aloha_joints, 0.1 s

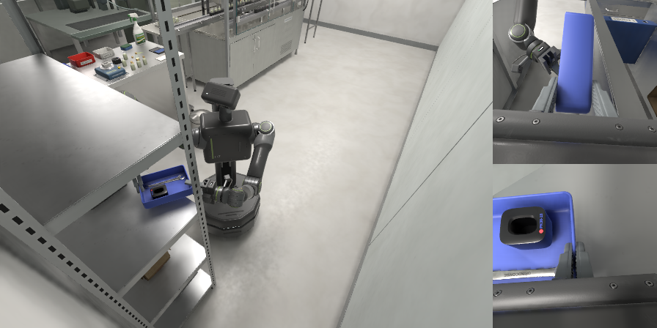R joints 7 135 104 138 -47 -4, 501 -408 1016, 62 16 -77, 25 -97 0, 4. L joints 72 -14 65 -88 86 43, 507 -213 1006, -43 -90 0, 0 0 -100, 45. Torso joints 431. Camera 1185 -112 1810, -69 15 -71, 18 98 3
[1.257, -0.239, 1.139, -1.528, 1.504, 0.745, 0.41, 0.124, 2.353, 1.810, 2.409, -0.824, -0.078, 0.03, 0.431]

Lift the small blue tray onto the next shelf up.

[1.277, -0.233, 1.131, -1.520, 1.499, 0.757, 0.31, 0.124, 2.372, 1.788, 2.445, -0.837, -0.103, 0.00, 0.431]
